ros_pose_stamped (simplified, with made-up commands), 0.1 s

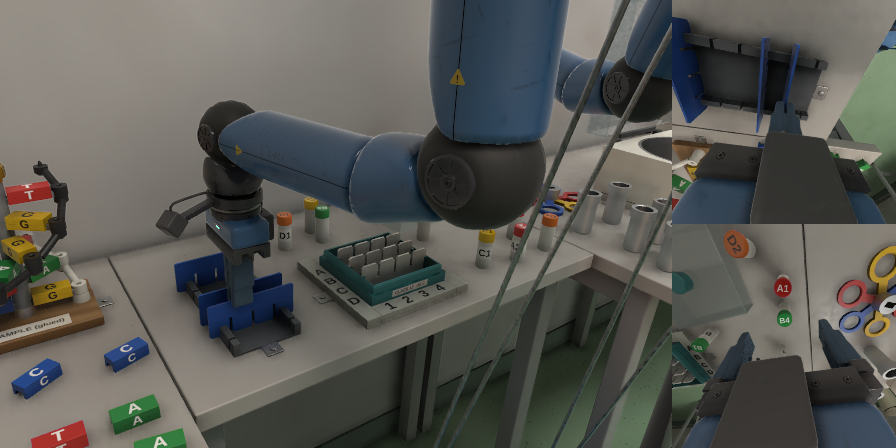R 477 -313 124, 0 0 -100, 0 -100 0, 94. L 359 288 60, 0 0 -100, -100 1 0, 2. Base. Camera -217 525 452, 75 -51 -42, -55 -84 3
right_pose: {position: {x: 0.4773, y: -0.3132, z: 0.1245}, orientation: {x: -1.000, y: 0.000, z: 0.000, w: 0.000}}
right_gripper: {position: 0.0940}
left_pose: {position: {x: 0.3592, y: 0.2882, z: 0.0602}, orientation: {x: -0.705, y: 0.709, z: 0.001, w: 0.001}}
left_gripper: {position: 0.0019}
base: {forward: 0.0000, left: 0.0000, turn_left: 0.000}

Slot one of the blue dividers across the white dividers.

left_pose: {position: {x: 0.3594, y: 0.2877, z: 0.0824}, orientation: {x: -0.705, y: 0.709, z: 0.001, w: 0.001}}
left_gripper: {position: 0.0000}
base: {forward: -0.0001, left: 0.0001, turn_left: 0.000}
